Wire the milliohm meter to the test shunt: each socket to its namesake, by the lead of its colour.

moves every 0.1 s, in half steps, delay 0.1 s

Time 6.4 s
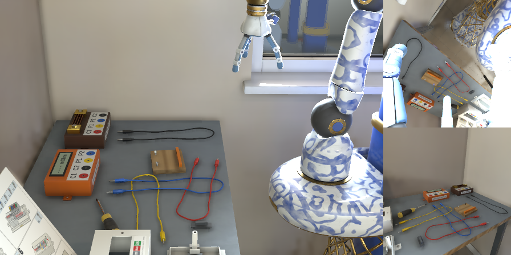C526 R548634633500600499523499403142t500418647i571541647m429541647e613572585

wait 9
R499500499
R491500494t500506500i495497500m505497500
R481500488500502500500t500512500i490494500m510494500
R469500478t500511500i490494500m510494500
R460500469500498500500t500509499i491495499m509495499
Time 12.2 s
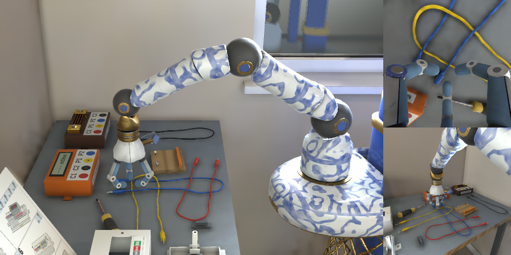C526 R457702567500600500517500401030t500476633i520512633m480512633e531605560

R470504488500504500500
R446508478500508500500
R453520482
R479528493
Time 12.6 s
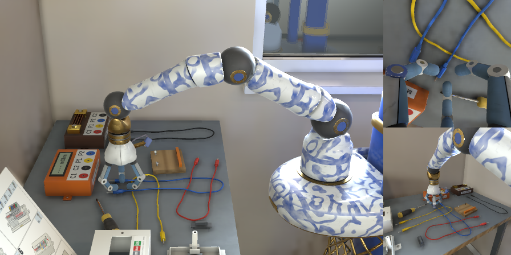C526 R450703564500600500514500401030t500476633i520512633m480512633e527611559

R493532499
R499532499
R503520500
R507510501
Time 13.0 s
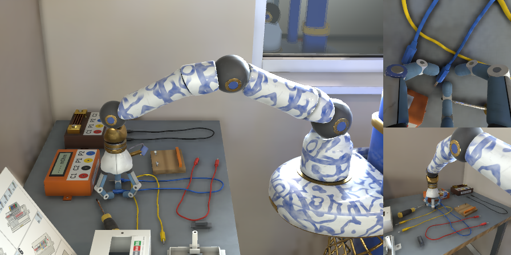C526 R449709563500600500513500401030t500477632i519511632m480511632e524616559

R510512501
R513514501i502500501
R511514500t500500501
Ri504500502m499501502
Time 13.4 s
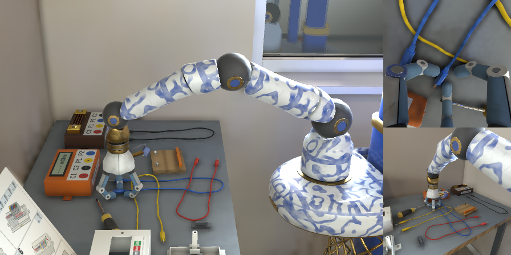C526 R450709564499600500513500401027t500478631i517511631m481511631e524615559

Rt500499502i504501503
Ri505501503
R504512501t500498503
R507508501i505501504m499502503
R509504503i505501504
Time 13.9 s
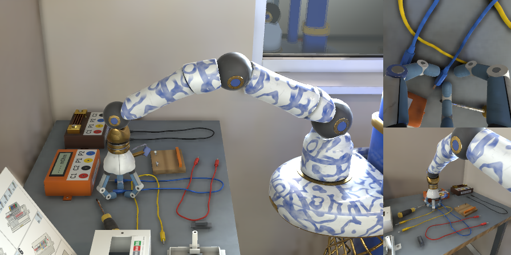C526 R450709564499600500513500401027t500478631i518511631m480511631e525614559

R510506501i505502504
R509510503t500498502
R507514501e500504492
R506516500i505502503
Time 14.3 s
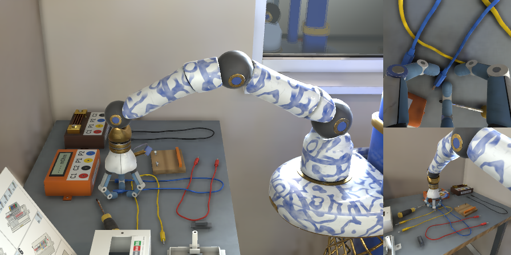C526 R451709564499600500513500401030t500477633i520511633m480512633e525613559

hold
hold
Rt500504500i497498501m504498500
Ri496498500
Rt500504500m504497500
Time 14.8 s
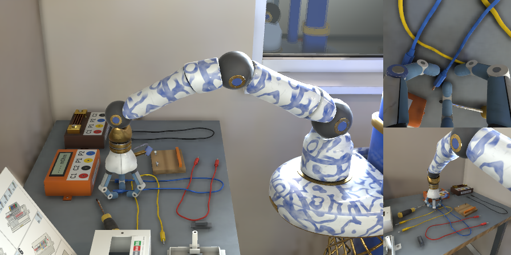C526 R451709564499600500513500401028t500478633i519511632m480511632e526613558

R501514501t500503501i497498501m504498501
Ri497498501m503498501
Rt500502501i497498501m503498501
Rt500498501i497498501m499500501
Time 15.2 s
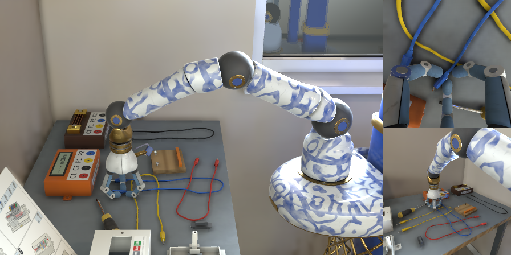C526 R452709564499600500513500401018t500483632i515509632m486509632e526613558

Ri497498501
Ri497498501
Ri497498501
hold
